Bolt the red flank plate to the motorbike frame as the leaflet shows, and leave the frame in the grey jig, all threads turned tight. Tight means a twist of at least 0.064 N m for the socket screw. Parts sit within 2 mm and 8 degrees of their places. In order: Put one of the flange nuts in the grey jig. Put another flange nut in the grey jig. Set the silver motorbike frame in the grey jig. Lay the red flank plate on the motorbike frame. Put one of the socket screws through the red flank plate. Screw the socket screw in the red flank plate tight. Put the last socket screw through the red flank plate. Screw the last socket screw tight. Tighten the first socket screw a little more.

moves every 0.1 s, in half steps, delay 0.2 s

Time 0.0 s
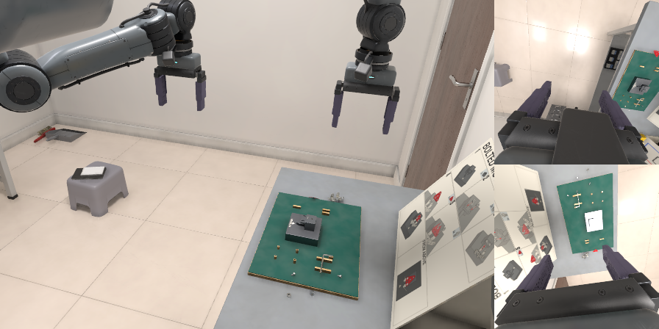C530 R564582438500600500403500526094e570484371 L461589478500600500597500474094e396557421

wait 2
R497502503500498500500
R493506511502494498500
R487512520505492497500
R482516525507488497500
R477518530507484497500e497518514 Le500500500
R469522536509482496500e495524515
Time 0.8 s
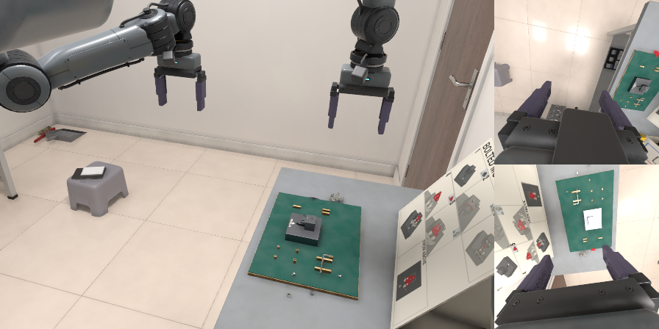C530 R562584441501600502402501521094e570484373 L461589478500600500597500474094e396557421

R460528542511480496500e494526519
R452530547513478497500e493524523
R443534551515476497500e490532526
R433536552517476498500e488538524
R420538554519476498500e483546529
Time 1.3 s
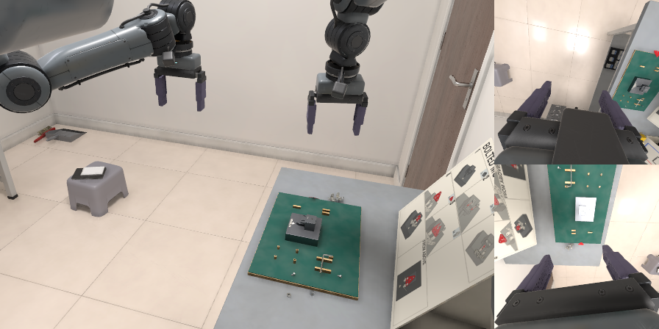C530 R551591452503599513400503502094e568490379 L461589478500600500597500474094e396557421

R412540552519474498500e482552525
R403538550520476501500e479560522
R395538546522480501500e478562517
R390536541524482501500e474564515
R387532536524486503500e470572507
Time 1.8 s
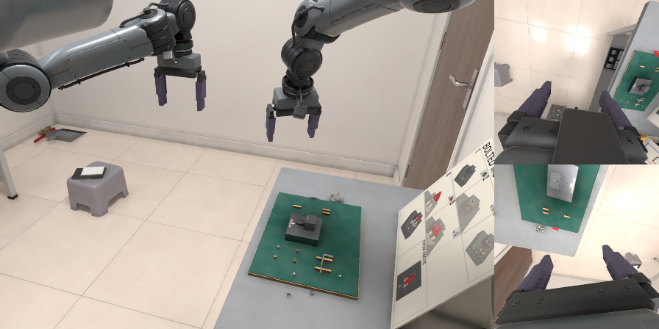C530 R527602467499595530402506480094e563504387 L461589478500600500597500474094e396557421

R387526530521490505500e465578502
R388524522520496504500e462580495
R396520515519500506500e458582486
R406518507517504506500e456582478
R418516498513510505500e451580470
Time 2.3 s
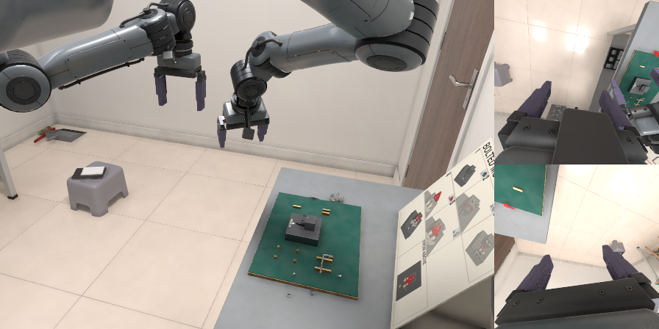C530 R496610475493587548404507472094e554524389 L461589478500600500597500474094e396557421

R428514490509516504500e449578464
R440512484505518505500e444574459
R447510480501518504500e439570453
R456504476498518502500e435566452
R463500471492520500500e430562449
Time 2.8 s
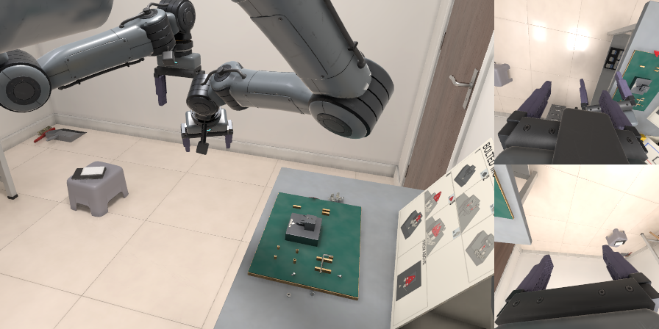C530 R475614473496583556401504486094e537549378 L461589478500600500597500474094e396557421

R473500467488520499500e426556446
R483504459484518500500e427546444
R495510450479518501500e429538443
R503514443477518503500e433530444
R506518438475518502500e437524445
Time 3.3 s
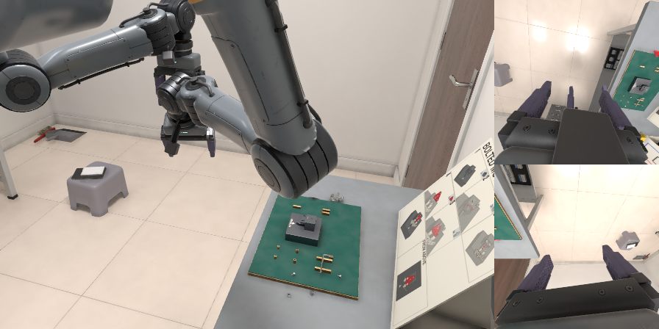C530 R469615463503589546400503502094e520562366 L461589478500600500597500474094e396557421

R509520434475516502500
R510522430472514504500
R512520431474514506500
R509518434476512507500
R506518438476510505500
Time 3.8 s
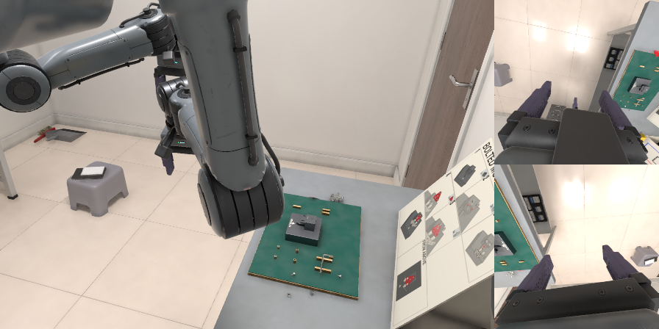C530 R471620445505597522401501517094e502568350 L461589478500600500597500474094e396557421

R504516446479508503500e473498473
R504512456485506505500e483498478
R504508464489504504500e484498482
R501504476491504502500
R501502488
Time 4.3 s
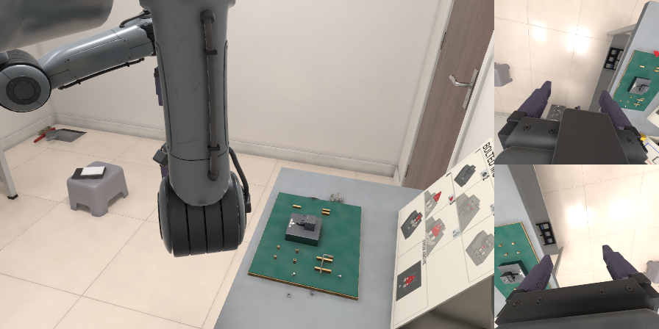C530 R473624429500600502403500525094e491568339 L461589478500600500597500474094e396557421

R501500496498500500500
hold
R500500502
hold
L489506493500500500486
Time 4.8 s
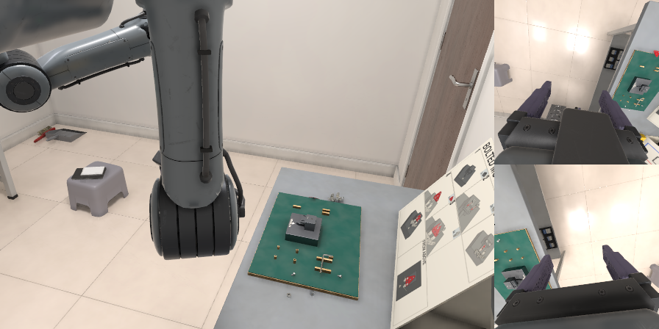C530 R473625428500600500403500525094e490568339 L461589478500600500597500474094e396557421

L452528477e461530464
L419548461
L406556454
L407554456
L409554457
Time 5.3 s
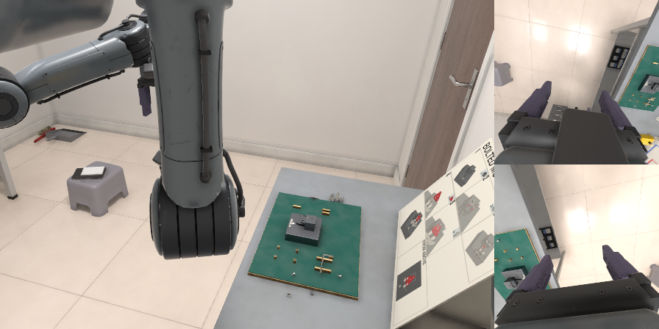C530 R473625428500600500403500525094e490568339 L449596472500600500597500474086e388562414

L408556454
L406556454
L407554456
L409554457
L410554455
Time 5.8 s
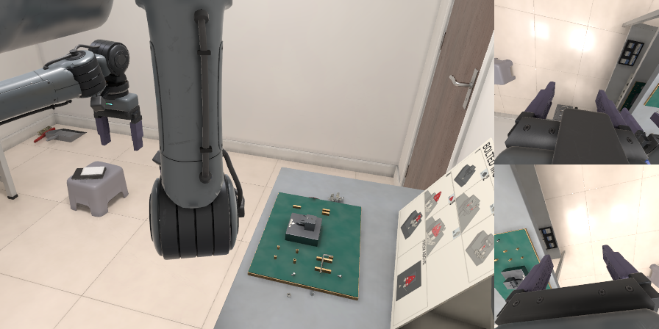C530 R473625428500600500403500525094e490568339 L423611460500600500597500474080e367569394

L408554454
L419546461
L456526478
L489506495
hold
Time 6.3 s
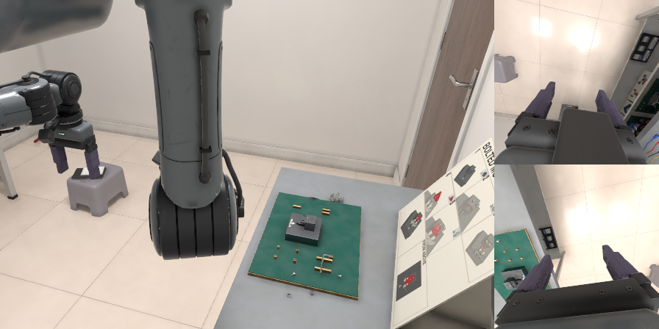C530 R472625427500600500403500525094e490568339 L400625448500600500597500475080e356568371

hold
B500500499
B502502495
B505504489
L500500502 B507507482
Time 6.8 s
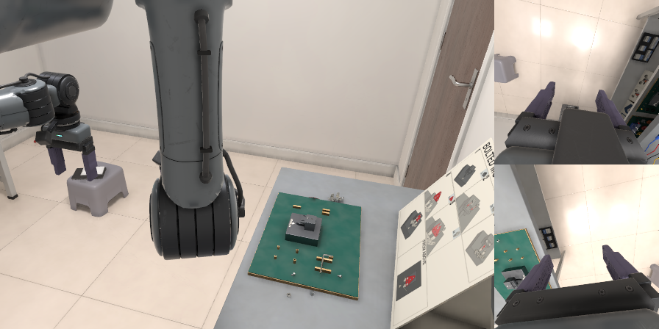C530 R473625428500600500403500526094e490568339 L400625448500600500597500474080e355567370

B510510475
B513512468
B516514462
B518516456
B521518450
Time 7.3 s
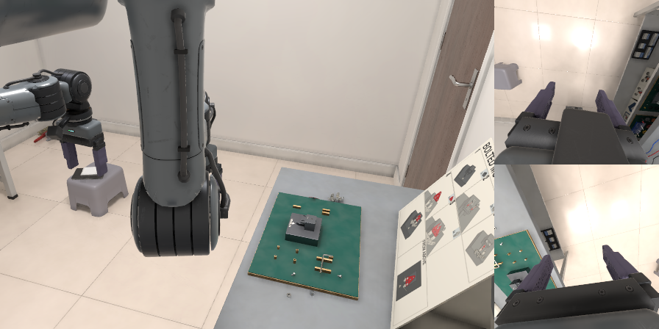C530 R475625429500600500406500534094e485568339 L405625457500600500594500465080e353567381

B523520445
B525522440
B527523435
B530525431
B531526427
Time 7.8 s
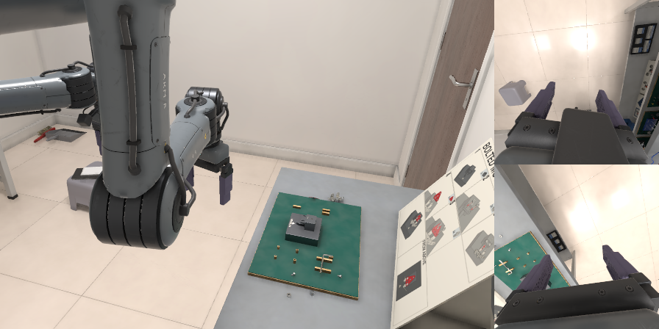C530 R482625433500600500415500553094e473568342 L418625474500600500585500447080e353567409

B532527424
B533527422
B534528420
B535529418
B535529417
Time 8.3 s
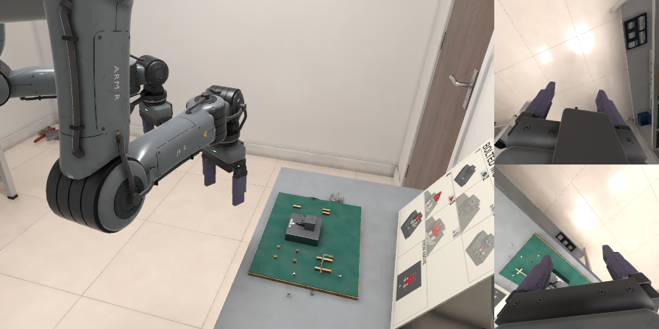C530 R492625435500600500434500575094e458568350 L443625493500600500566500425080e361567449

B535529417
B535529418
B535529419
B534528421
B533527422
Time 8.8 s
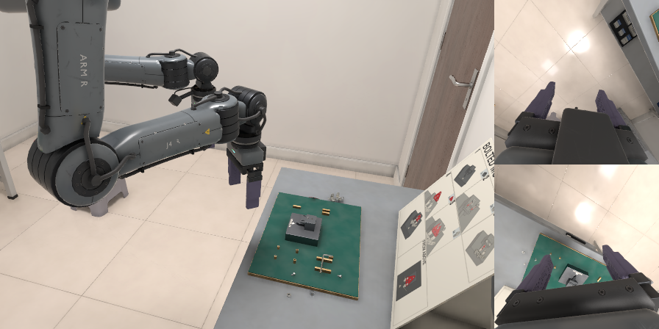C530 R504625434500600500461500592094e444568364 L475625504500600500539500408080e384567488

B532526425
B531526428
B529525432
B527523436
B524521441
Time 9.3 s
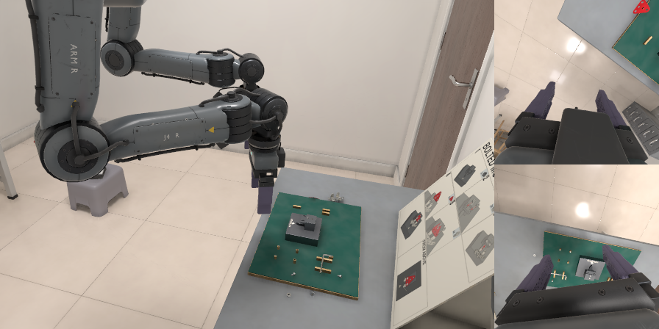C530 R513625429500600500489500599094e437568380 L507625505500600500511500401080e415567516

B522519446
B520517451
B518516458
B515514464
B512511470
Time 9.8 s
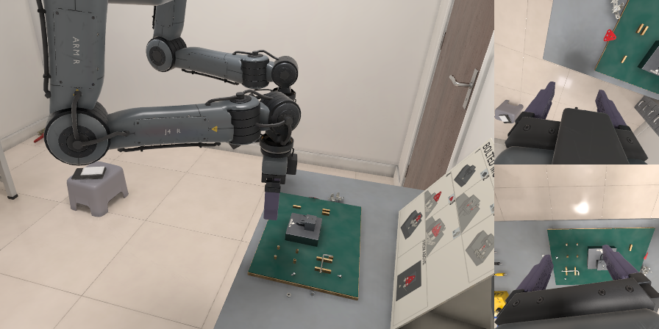C530 R519625425500600500510500599094e434568393 L529625500500600500489500401080e442567531

B509508476
B507506483
B504504491
hold
hold
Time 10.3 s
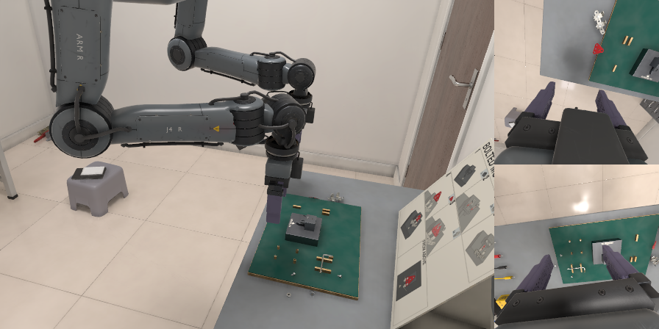C530 R522625422500600500520500598094e434568400 L538625496500600500480500402080e457567536

hold
hold
hold
hold
hold
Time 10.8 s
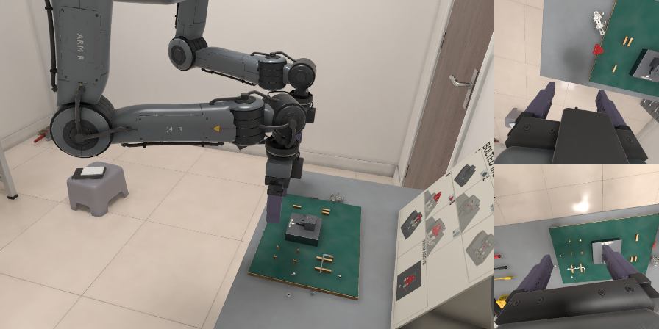C530 R522625422500600500520500598094e434568400 L538625496500600500480500402080e457567536

E510500
E534502
E566503
E598505
E623506
E638506
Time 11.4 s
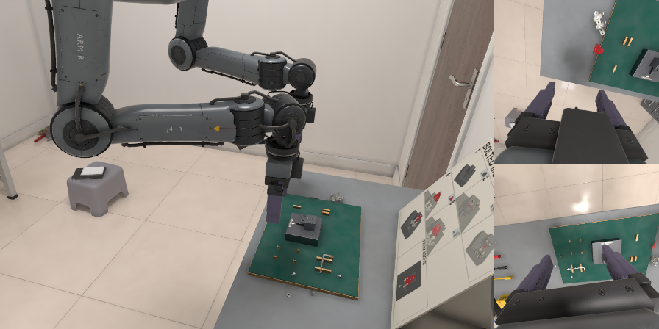C530 R522625422500600500520500598094e434568400 L538625496500600500480500402080e457567536

E640506
E629506
E606505
E573504
hold
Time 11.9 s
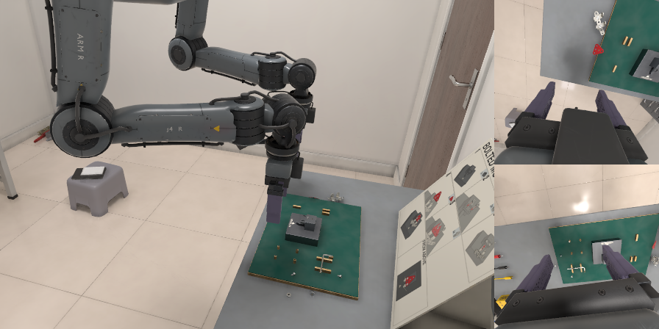C530 R522625422500600500520500598094e434568400 L538625496500600500480500402080e457567536

hold
hold
hold
hold
hold
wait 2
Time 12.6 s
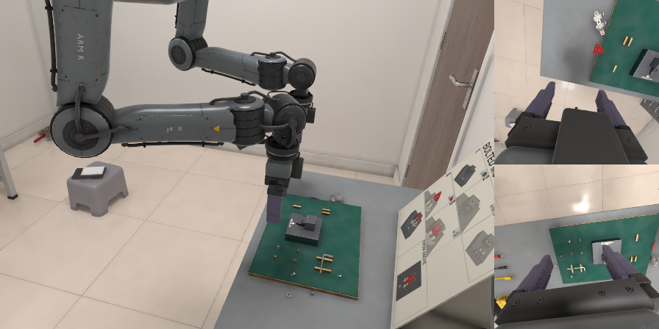C530 R522625422500600500520500598094e434568400 L538625496500600500480500402080e457567536

hold
Re502500491
R503504495501506504460
R511520475506526517460
R518536458510548529460
R523540452515556534500
R523540452517556533460
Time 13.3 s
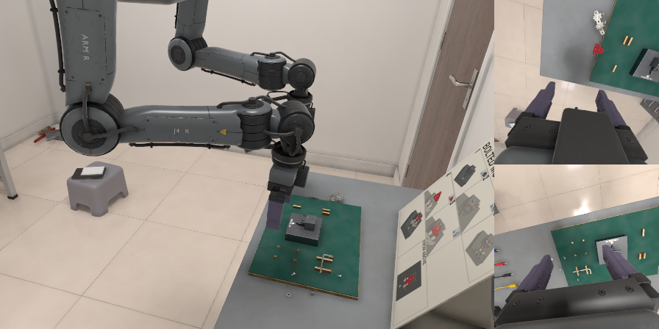C530 R523628418491600504533499594092e437569403 L538625496500600500480500402080e457567536

R523540454521558530470
R525538454524558528500
R528538455528556525500
R531538455529556521500
R533536454530556518500e607474466
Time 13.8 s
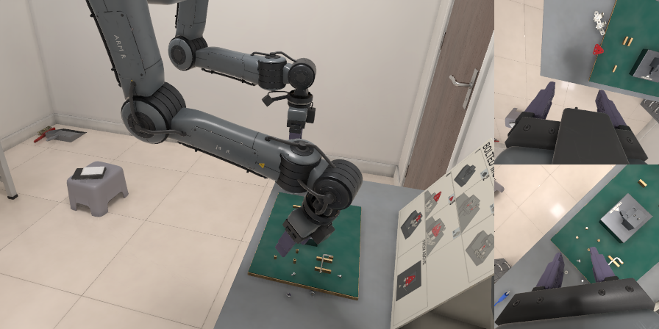C530 R531640404473588539582500558040e466567416 L538625496500600500480500402080e457567536

R532536457531556514500e605468446
R532532459530552508500e590464432
R528528466527544505500e568466425
R518518478519528502500e539476441
R510508490509514502500
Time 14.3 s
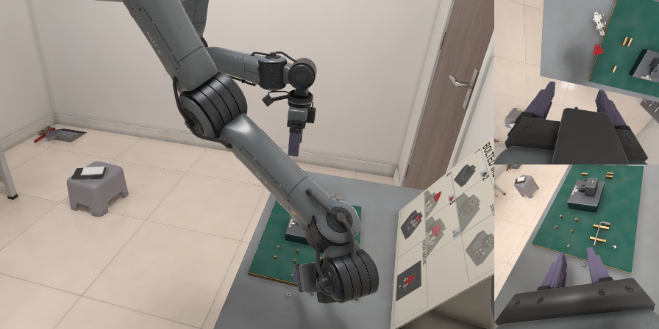C530 R539649394489570571599500515040e488560405 L538625496500600500480500402080e457567536

R504504497502508502500
hold
R500502500500500500500
R500502500
hold
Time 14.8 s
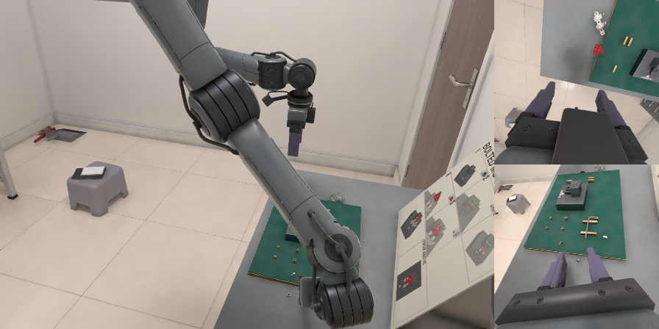C530 R541650392497565576600500504040e494557396 L538625496500600500480500402080e457567536

hold
R498504502506512499477
R499508504510524498500
R499510504510528500500
R501510504510528500500
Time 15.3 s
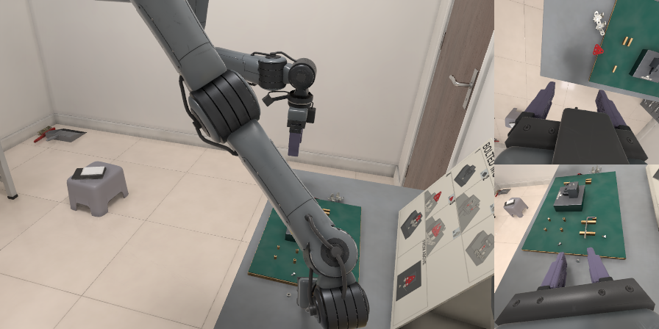C530 R541651392502562578600500498040e494557396 L538625496500600500480500402080e457567536

R503510504508522498500
R500510502506514499500
R500508502
R502508500
R502508500
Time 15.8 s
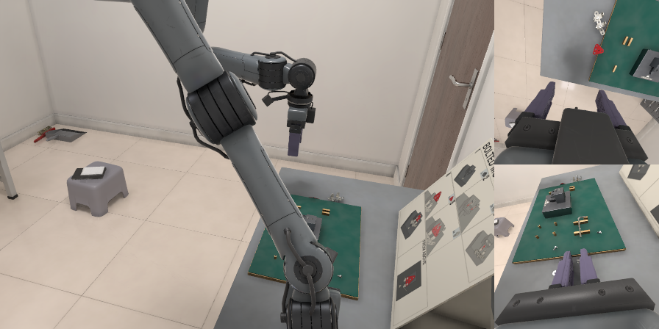C530 R541654393518556581598500478017e493557395 L538625496500600500480500402080e457567536

R500508500
hold
hold
hold
R500502500
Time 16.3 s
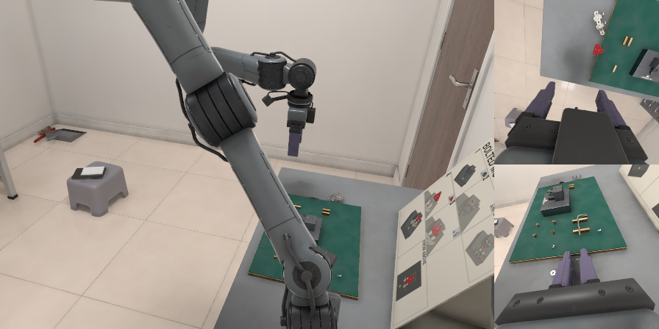C530 R541656393518556581598500478017e493556392 L538625496500600500480500402080e457567536

R498504500
hold
hold
R500502500500504500500
R500498500500510500500
R500498500498516500500
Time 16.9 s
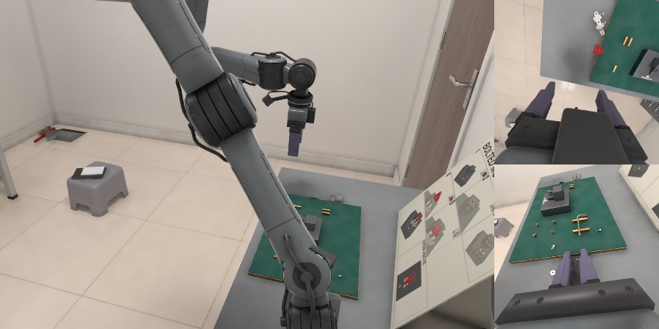C530 R541656393518556581598500478017e493556392 L538625496500600500480500402080e457567536

R500500502500518500500
R500500502500512500500
hold
hold
hold
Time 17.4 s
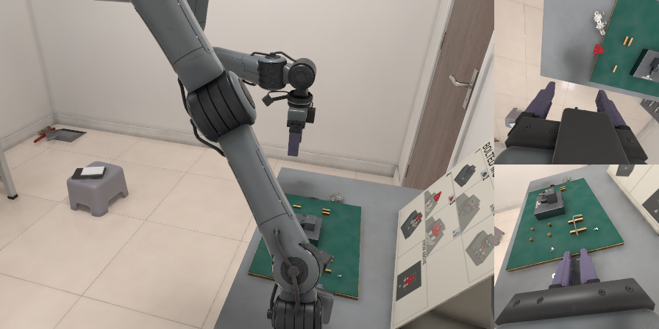C530 R541656393528556578594500467017e493557398 L538625496500600500480500402080e457567536

R500500500500500500491
hold
hold
hold
hold
hold
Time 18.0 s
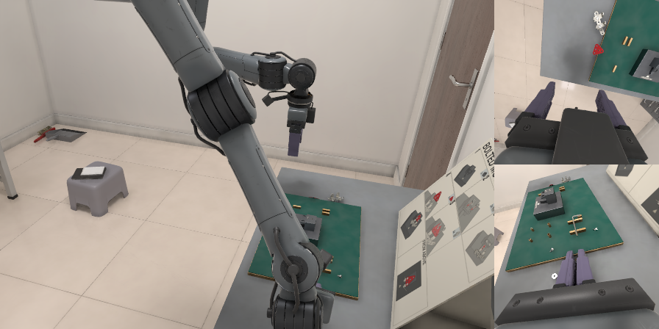C530 R541655393528556578594500466009e493557399 L538625496500600500480500402080e457567536

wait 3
Re490506512
Re485510517
Re486510513
hold
Re486508503
hold
